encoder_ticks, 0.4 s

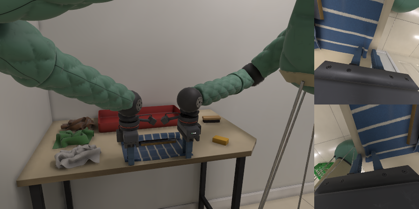R joints 48 17 -96 112 44 -90 35, 441 131 13, 3 -2 -100, 88 -47 3, 28. L joints 63 62 -106 118 55 -61 -51, 540 316 13, 3 -2 -100, -88 47 -3, 28. Torso joints 865. Base. Camera -55 697 417, 73 -62 -28, -65 -76 0
2595,2244,959,3317,2549,1024,2442,28,2766,2748,838,3385,2674,1354,1472,28,865,0,0,2048

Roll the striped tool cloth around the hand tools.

2596,2245,961,3314,2551,1025,2438,13,2766,2745,840,3381,2678,1354,1470,9,865,0,0,2048
